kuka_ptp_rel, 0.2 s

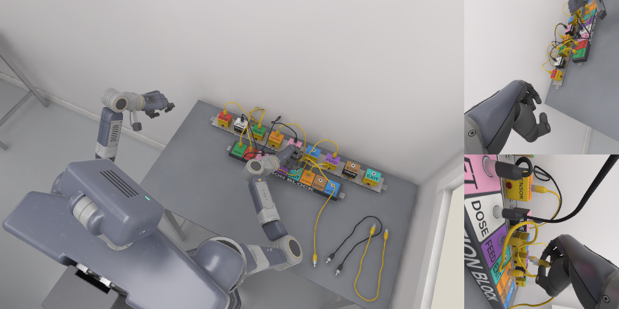R joints 34 44 -79 80 -31 -77 23, 623 -272 112, 27 -83 -48, 96 20 18, 1, tips 15 35 106, 19 57 108, 6 45 63, -10 43 56, -22 42 51. L joints 48 45 -32 103 48 -96 -35, 521 291 228, 23 14 -96, -77 64 -9, 10, tips 17 -29 106, 17 -65 108, 6 -43 74, -10 -40 66, -22 -39 60. Torso joints 640. Base. Camera -15 -319 1236, 42 24 -87, 45 -89 -3

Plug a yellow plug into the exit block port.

R: PTP_REL {A1 -0.44, A2 -0.22, A3 -0.73, A4 -1.48, A5 -1.49, A6 0.15, A7 0.75}
R: GRIP(0.0)
